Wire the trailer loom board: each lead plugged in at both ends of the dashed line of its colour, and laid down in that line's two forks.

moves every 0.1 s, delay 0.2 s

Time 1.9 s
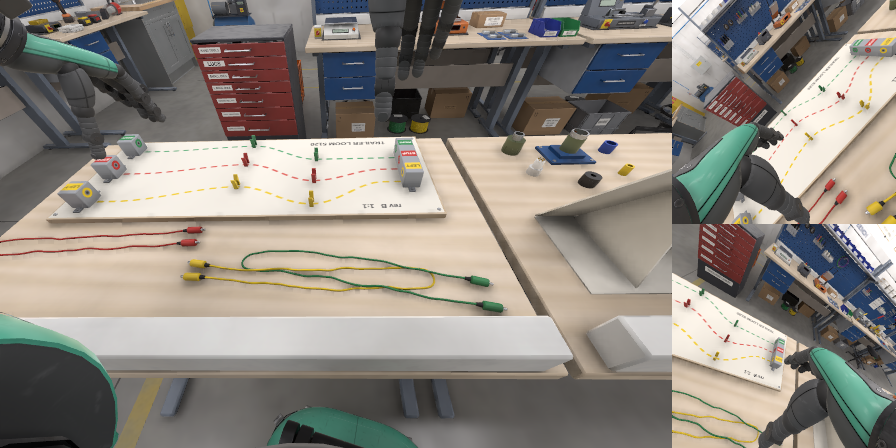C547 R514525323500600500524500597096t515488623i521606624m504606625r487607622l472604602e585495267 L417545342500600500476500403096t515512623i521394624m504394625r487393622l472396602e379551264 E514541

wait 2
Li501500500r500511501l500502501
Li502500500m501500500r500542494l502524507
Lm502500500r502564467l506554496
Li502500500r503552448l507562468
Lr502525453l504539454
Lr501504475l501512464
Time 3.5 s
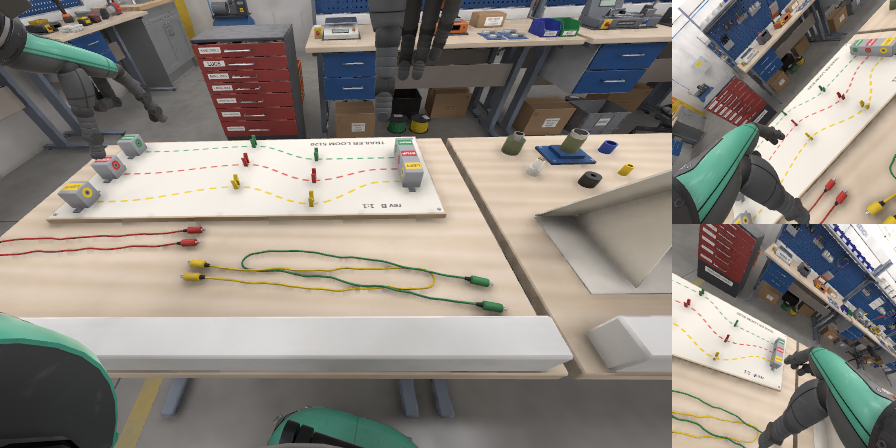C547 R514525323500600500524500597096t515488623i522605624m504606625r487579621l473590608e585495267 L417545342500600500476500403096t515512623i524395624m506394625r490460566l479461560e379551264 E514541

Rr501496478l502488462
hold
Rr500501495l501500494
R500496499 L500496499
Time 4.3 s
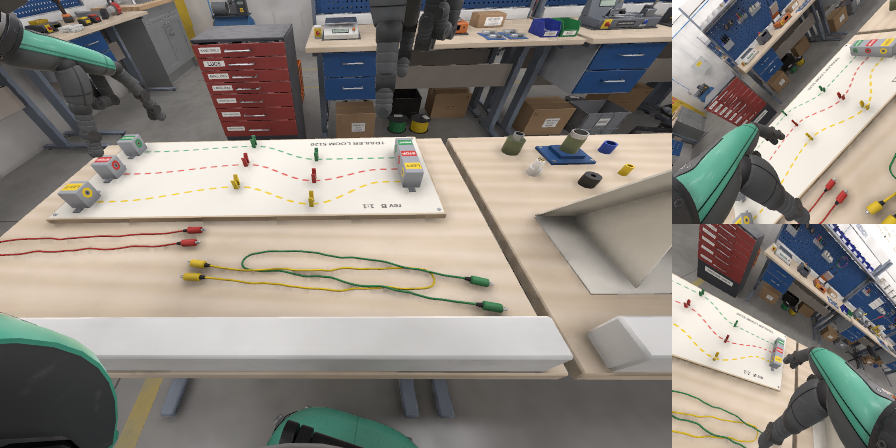C547 R514524323500600500524500597096t515488623i524605624m506606625r490540567l479539560e585495268 L417543343500600500476500403096t515512623i524395624m506394625r490460566l479461560e380551266 E514541

R500486501e499487500 L500485500499500500500e505487502
R501494503499500500500e500495501 L501494502e505495503
hold
hold
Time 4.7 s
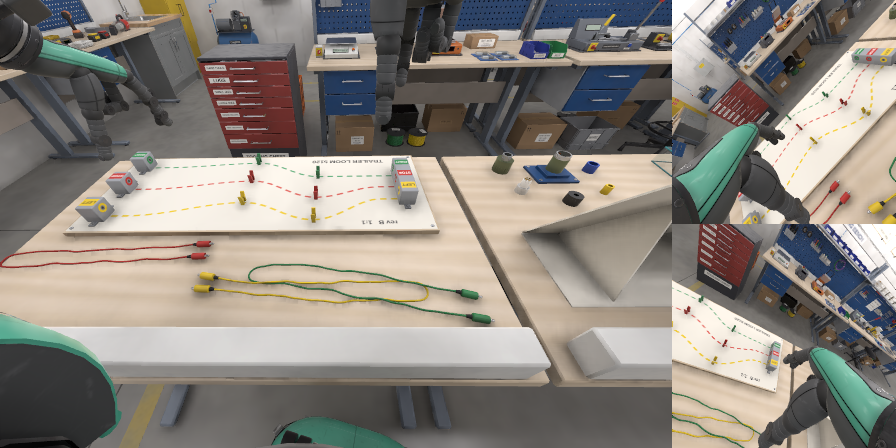C545 R515526327500600500524500597096t515488623i524605624m506606625r490540567l479539560e585500272 L418546347500600500476500403096t515512623i524395624m506394625r490460566l479461560e383556271 E514541

hold
hold
E498500
E484502
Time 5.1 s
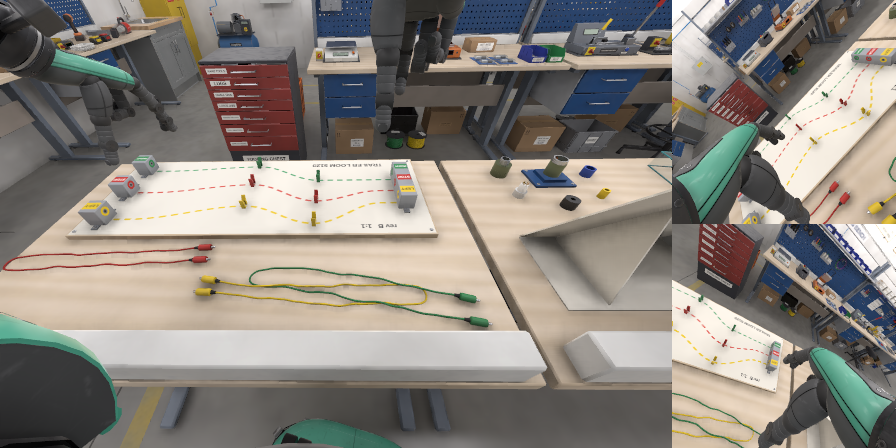C545 R515527327500600499524500597096t515488623i524605624m506606625r490540567l479539560e585501271 L418546347500600500476500403096t515512623i524395624m506394625r490460566l479461560e383557271 E514541

R500500500 E461504
L500500500 E443506
E443505
hold
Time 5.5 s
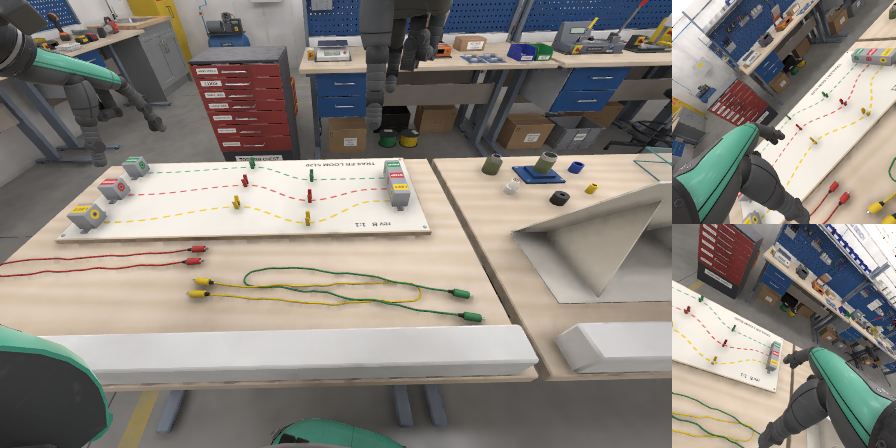C546 R507527328501600500516500599096t515488623i524605624m506606625r490540567l479539560e582501278 L409546340500600500484500401096t515512623i524395624m506394625r490460566l479461560e380557261 E510542

hold
hold
hold
hold
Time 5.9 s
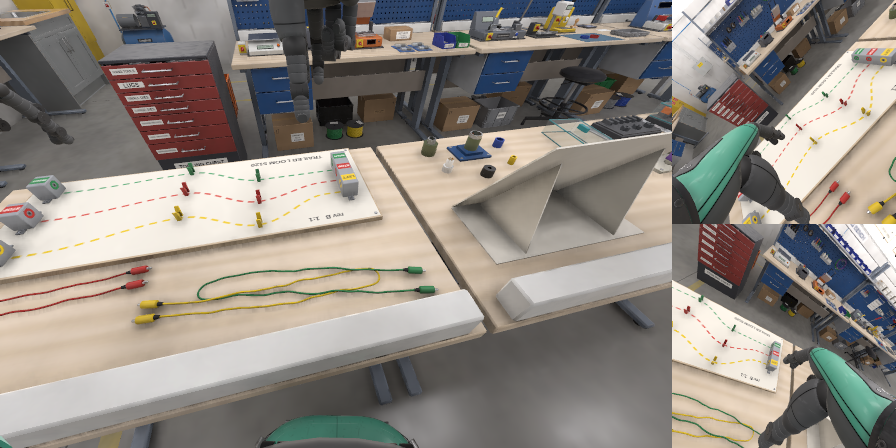C547 R491526328501600500500500600096t515488623i524605624m506606625r490540567l479539560e572500292 L392546323500600500500500400096t515512623i524395624m506394625r490460566l479461560e376556241 E500542

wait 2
B500498500
B500488499
B501473497
B502458495
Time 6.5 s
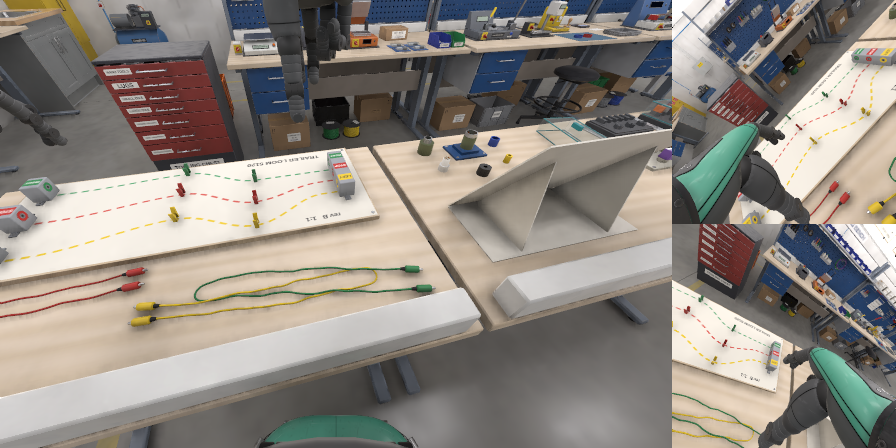C547 R490526328501600500500500600096t515488623i524605624m506606625r490540567l479539560e573500292 L391546323500600500500500400096t515512623i524395624m506394625r490460566l479461560e377556241 E500542

B502450495
B502449495
B502456495
B501469496
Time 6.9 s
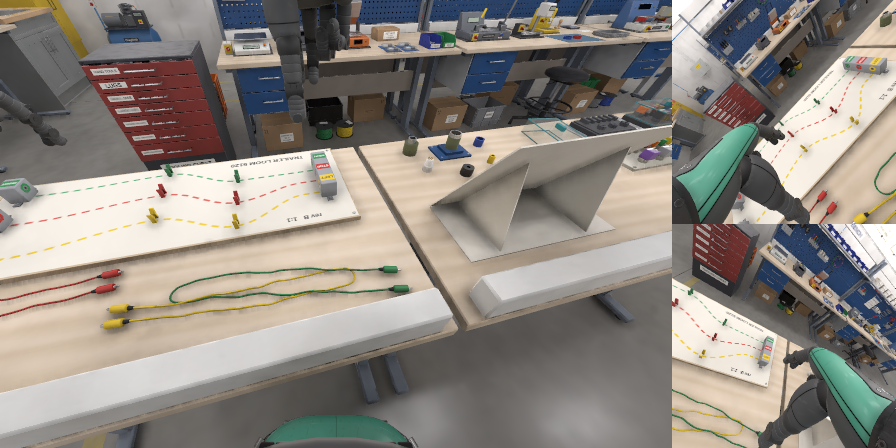C547 R490526328501600500500500600096t515488623i524605624m506606625r490540567l479539560e574500291 L391546323500600500500500400096t515512623i524395624m506394625r490460566l479461560e378556241 E500542

B500486498
hold
hold
hold
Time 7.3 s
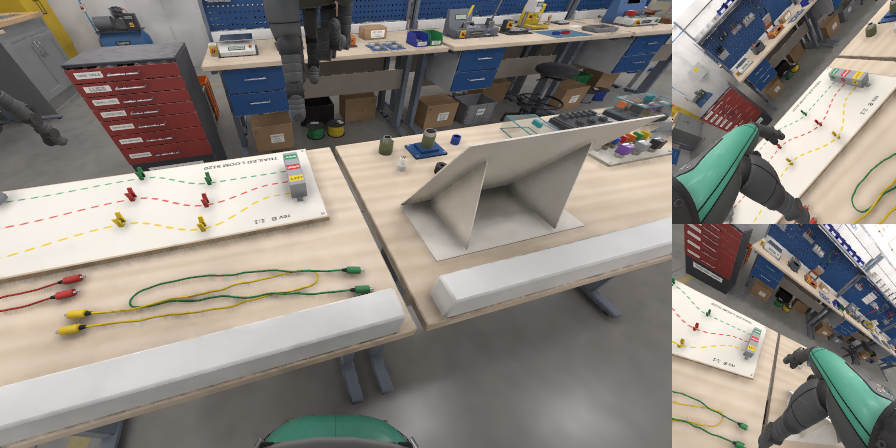C547 R490526328500600500500500600096t515488623i524605624m506606625r490540567l479539560e570500292 L391545323499600500500500400096t515512623i524395624m506394625r490460566l479461560e374556241 E500542

hold
hold
hold
hold
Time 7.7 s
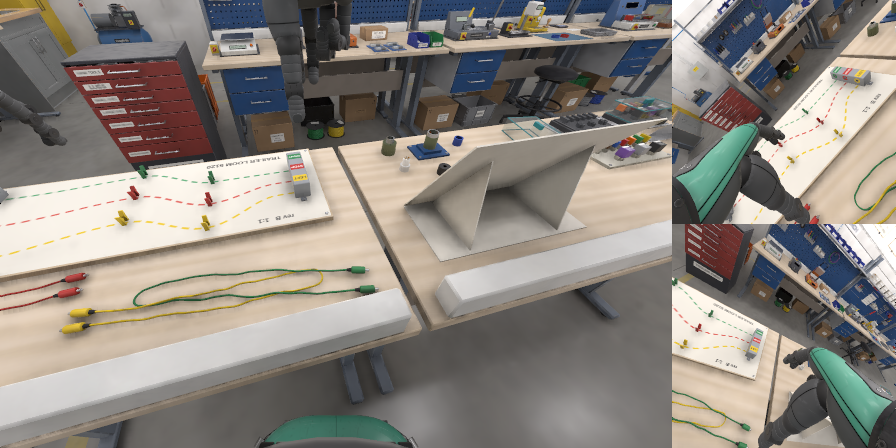C547 R490526328501600500500500600096t515488623i524605624m506606625r490540567l479539560e572500292 L391546323500600500501500400096t515512623i524395624m506394625r490460566l479461560e376556241 E500542

hold
hold
hold
hold
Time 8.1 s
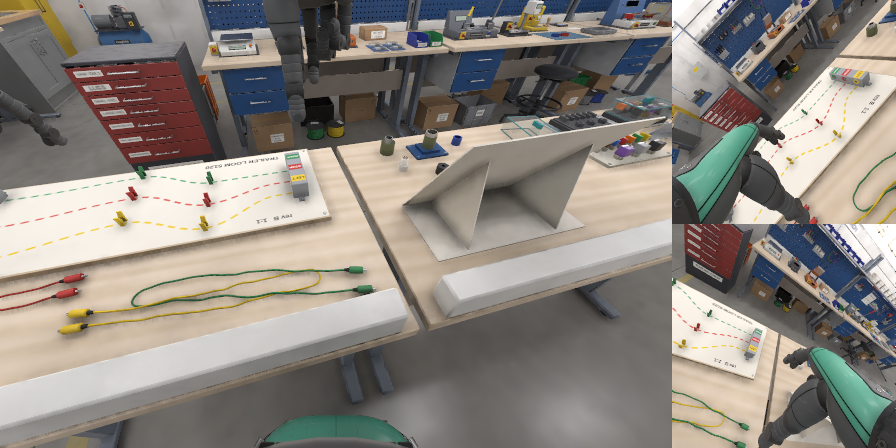C547 R490526328501600500500500600096t515488623i524605624m506606625r490540567l479539560e572500292 L391546323500600500501500400096t515512623i524395624m506394625r490460566l479461560e376556241 E500542

R499501499499500501500
R496503498498499503500
R491506496496498506500e502503501
R488509494494498508500e502503501
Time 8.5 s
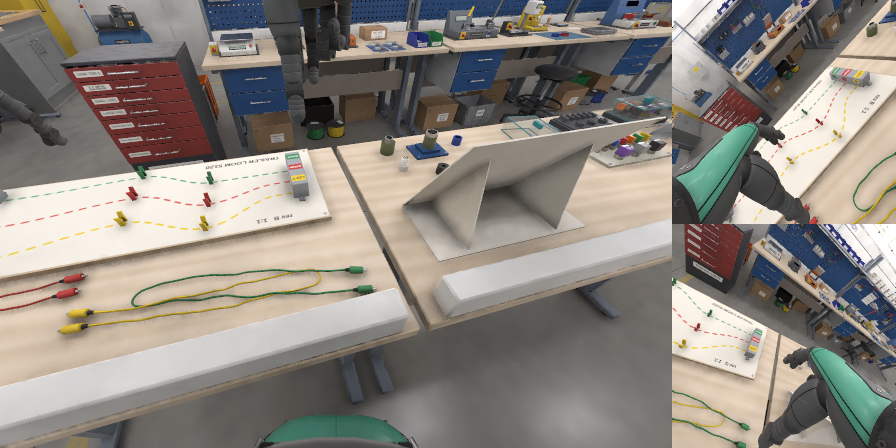C547 R489527328499600498499502600096t515488623i524605624m506606625r490540567l479539560e572501292 L391546323500600500500500400096t515512623i524395624m506394625r490460566l479461560e376556241 E500542

R485511491491498511500e503504501
R482512488489498513500e505507502
R479513485486499516500e505507502
R476512482484499518500e506510503
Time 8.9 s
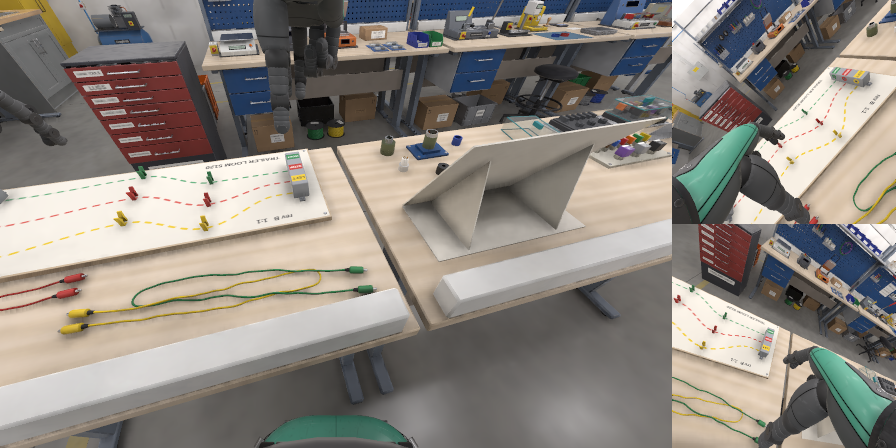C547 R484530325487599489496511599096t515488623i524605624m506606625r490540567l479539560e573503292 L391546323500600500500500400096t515512623i524395624m506394625r490460566l479461560e376556241 E500542

R473510479481500521500e507512503
R471506477478501524500e508513503
R470501476475503526500e508514503
R471495476472505527500e509513502
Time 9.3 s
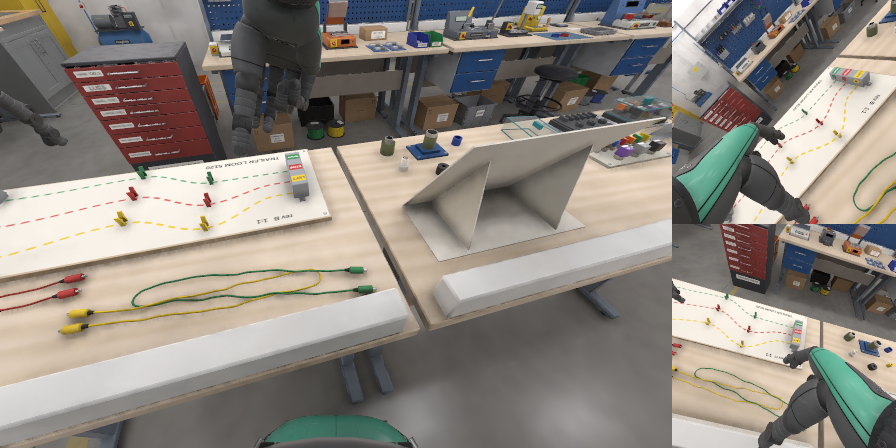C547 R471535315459583463488535593096t515488623i524605624m506606625r490540567l479539560e576507294 L391546323500600500500500400096t515512623i524395624m506394625r490460566l479461560e376556241 E500542

R472489478468508528500e509515502
R473481482464510530500e510517502
R476475490461513530500e511520502
R481469499459516530500e511520502
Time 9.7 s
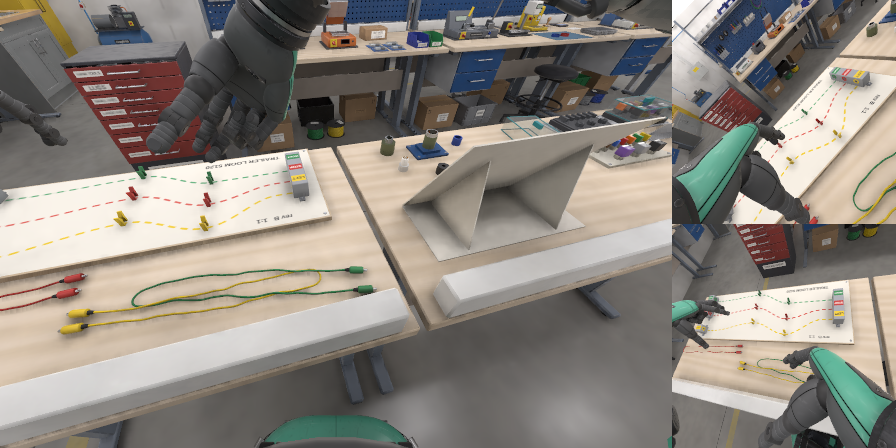C547 R459530306432547443479561576096t515488623i524605624m506606625r490540567l479539560e579513295 L391545323500600500500500400096t515512623i524395624m506394625r490460566l479461560e376556241 E500542

R486467509457517530500e512518500
R492466519459519529500e510514499
R497469526464520527500e508512499
R501473528470520525500e508507498
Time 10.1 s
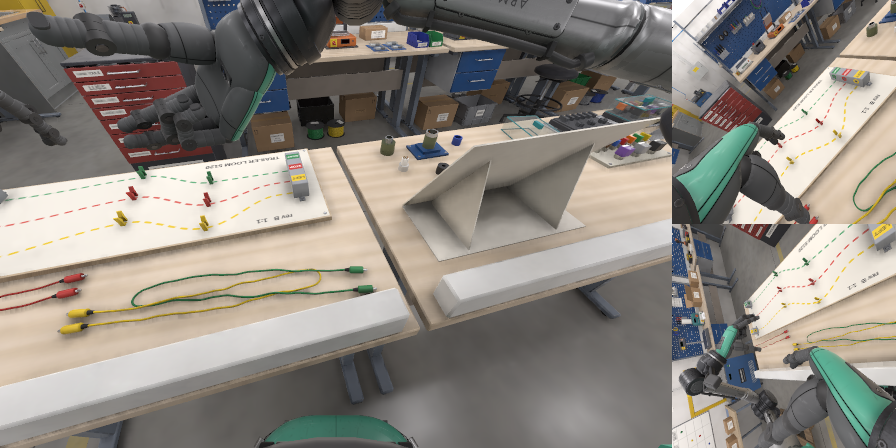C547 R451516307414482453461583540096t515488623i524605624m506606625r490540567l479539560e583519295 L391546323500600500500500400096t515512623i524395624m506394625r490460566l479461560e376557241 E500542

R504477529476521524500e505502498
R509478530481522522500
R517481532483523521500
R527478537483526521500e508492495
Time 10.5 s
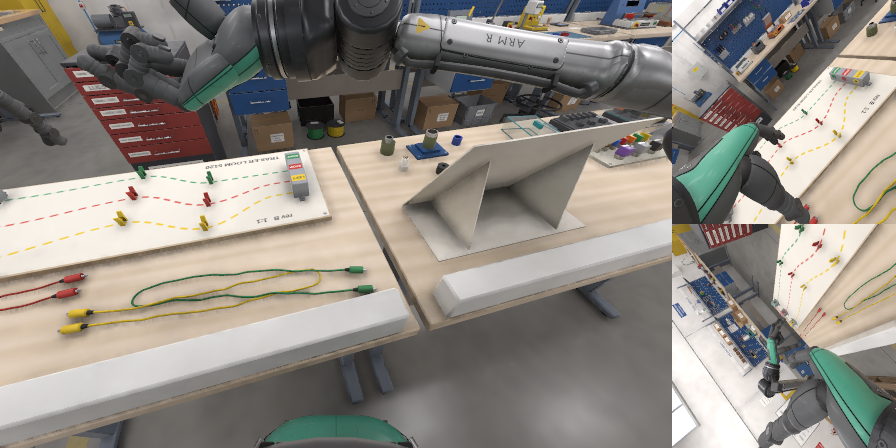C547 R452504320420441493441578522096t515488623i524605624m506606625r490540567l479539560e586520294 L391546323500600500501500400096t515512623i524395624m506394625r490460566l479461560e376556241 E500542

R539474545480529523500e509491494 Le500500500
R554472553477532525500e510490492
R569472556475534527500e512488490
R581478553474535528500e514487488
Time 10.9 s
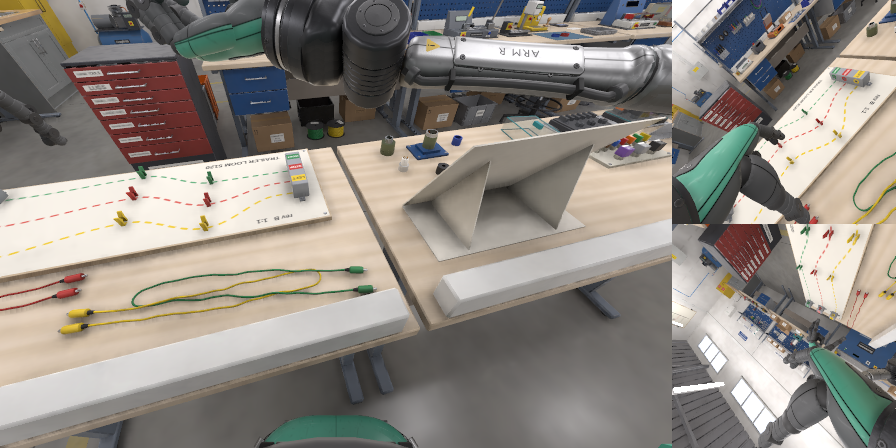C547 R469492342453423543427562530096t515488623i524605624m506606625r490540567l479539560e589517291 L391546323500600500500500400096t515512623i524395624m506394625r490460566l479461560e376556241 E500542

R588487543474536527500e514487487
R590497531474537526500e513487487
R590506518474536524500e512490487
R587513506474536523500e512490487
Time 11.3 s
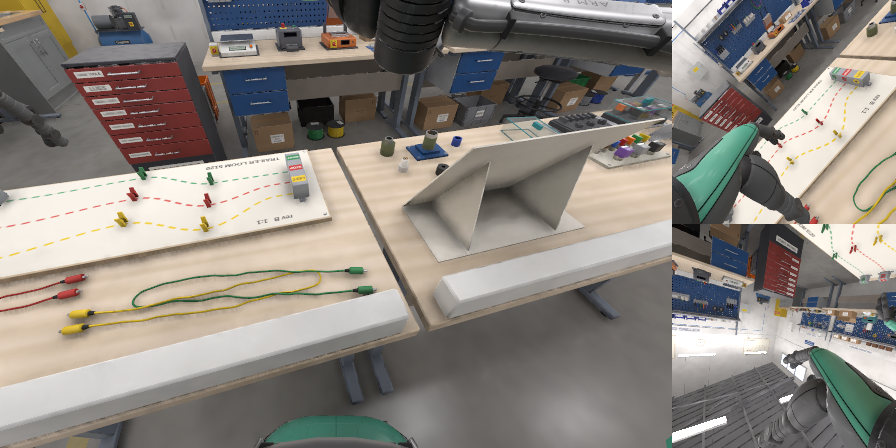C547 R501487360503435576425549545096t515488623i524605624m506606625r490540567l479539560e595512286 L391546323500600500501500400096t515512623i524395624m506394625r490460566l479461560e376557241 E500542

R586520494474536523500e513491486
R585524484473535527500e516494484
R584531481474533536500e520501482
R577533483478530546500e525509479
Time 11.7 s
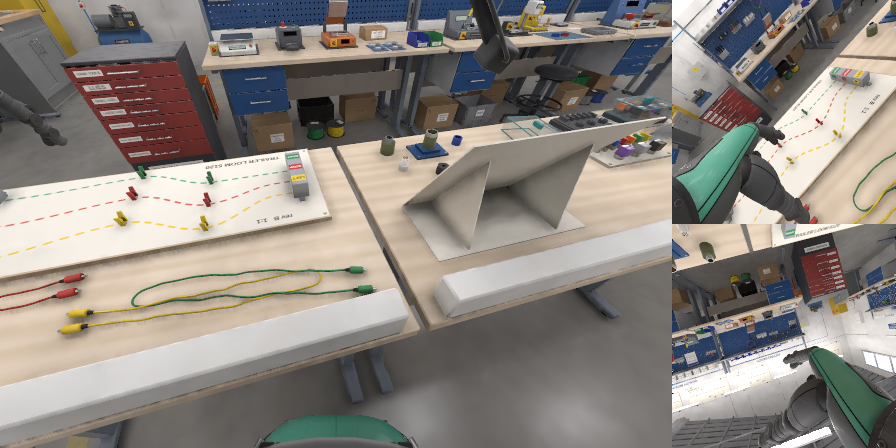C547 R543497360564481575439546564096t515488623i524605624m506606625r490540567l479539560e601509280 L391546323500600500501500400096t515512623i524395624m506394625r490460566l479461560e376557241 E500542

R566532488484527552500e525513478
R554528492490525552500e524516478
R544522493494524549500e521514478
R536517493496523545500
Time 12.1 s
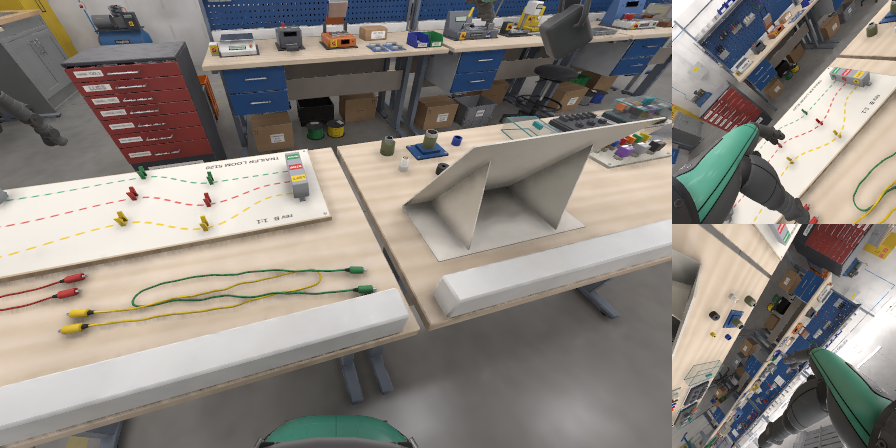C547 R568511353579539547441526576096t515488623i524605624m506606625r490540567l479539560e611514271 L391546323500600500500500400096t515512623i524395624m506394625r490460566l479461560e376556241 E500542

R531513491497522541500
R527509491497520537500
R524506491497519533500
R521504492498517529500
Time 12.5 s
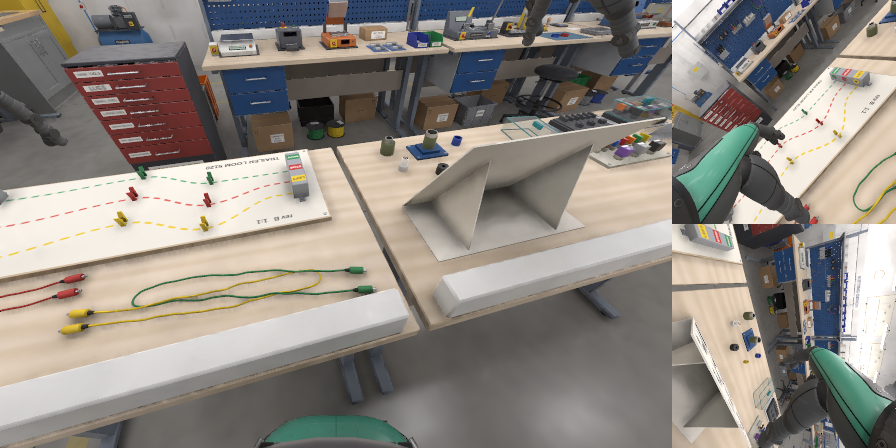C547 R582520349551583522461499592096t515488623i524605624m506606625r490540567l479539560e619520262 L391546323500600500500500400096t515512623i524395624m506394625r490460566l479461560e376557241 E500542

R518502493498515526500
R515500493498513522500
R512499494499511518500
R510499495499509513500
